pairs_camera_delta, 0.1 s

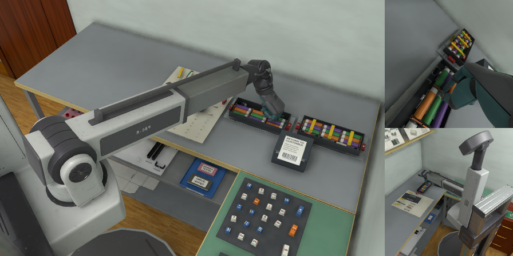R 302 -45 1381, -18 62 77, 87 46 -16, 0, tips 20 38 122, 21 51 120, 6 36 87, -9 31 79, -18 32 70. Base. Camera 1030, -2 -68 -73

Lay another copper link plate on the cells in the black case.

position x=+0 y=+0 z=+0 thumb thumb_x=+2 thumb_y=+3 thumb_z=-2 index index_x=+0 index_y=+9 index_z=+3 middle middle_x=+0 middle_y=+0 middle_z=+0 ring ring_x=+0 ring_y=+0 ring_z=-1 little little_x=+1 little_y=+0 little_z=+0 | base forward=+0 left=+0 turn_left=+0.0
